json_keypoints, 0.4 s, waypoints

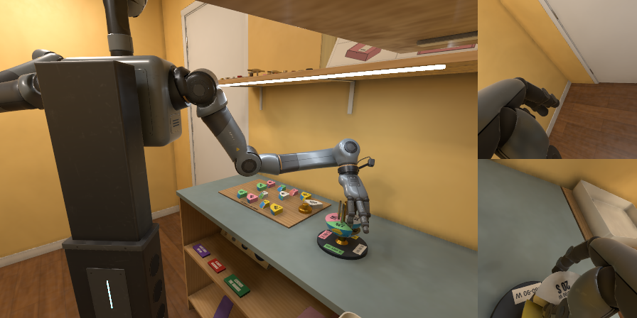R 61 -715 113, 6 -1 -100, -100 3 -6, 72, tips 17 32 123, 27 88 125, 6 153 101, -16 87 121. L 416 444 463, 0 -1 -100, -100 -1 0, 96, tips 17 13 122, 29 -106 123, 6 -107 125, -18 -107 121. Base. Camera -666 -384 495, 97 7 -25, 6 -100 -1
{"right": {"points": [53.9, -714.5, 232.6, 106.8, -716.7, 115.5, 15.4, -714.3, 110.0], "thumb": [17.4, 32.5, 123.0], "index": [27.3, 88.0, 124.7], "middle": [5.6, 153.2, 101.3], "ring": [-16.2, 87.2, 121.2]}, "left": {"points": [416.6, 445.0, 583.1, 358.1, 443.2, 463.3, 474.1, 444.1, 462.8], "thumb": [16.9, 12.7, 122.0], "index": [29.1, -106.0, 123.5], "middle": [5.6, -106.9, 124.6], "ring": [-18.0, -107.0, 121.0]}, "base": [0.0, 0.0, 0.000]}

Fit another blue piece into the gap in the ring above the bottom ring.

{"right": {"points": [54.0, -714.3, 226.5, 99.7, -716.5, 109.0, 22.6, -714.5, 104.4], "thumb": [18.4, 39.3, 121.1], "index": [26.2, 81.8, 124.9], "middle": [5.6, 153.3, 101.2], "ring": [-16.3, 85.6, 120.3]}, "left": {"points": [416.9, 446.0, 582.7, 358.4, 443.4, 463.0, 474.4, 444.6, 462.4]}, "base": [-0.5, 0.0, 0.001]}
